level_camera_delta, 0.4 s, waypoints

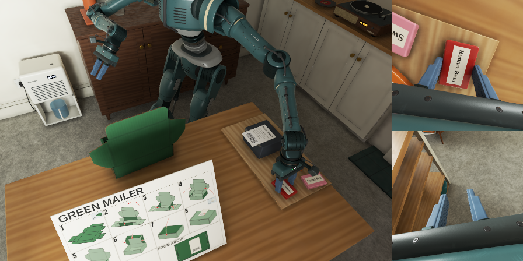R -422 731 989, -49 71 -51, -73 0 69, 34. L 353 840 505, 10 98 -18, -86 -1 -52, 54. Base. Camera 1688, 3 74 67, 100 -4 0

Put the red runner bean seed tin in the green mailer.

L490410508500500500493 B500500500
